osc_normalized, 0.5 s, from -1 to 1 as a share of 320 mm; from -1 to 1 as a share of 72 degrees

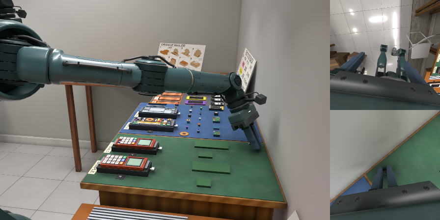R 491 -703 19, -7 -50 -86, -99 15 0, 12. L 313 162 269, 0 0 -100, 0 -100 0, 110. Base. Camera -349 -828 428, 83 44 -34, 47 -88 0

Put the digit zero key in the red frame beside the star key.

[-0.052, 0.106, 0.128, 0.102, 0.007, 0.259, 0.82, 0.000, 0.000, 0.000, 0.000, 0.000, 0.000, -1.00, 0.000, 0.000, 0.000]
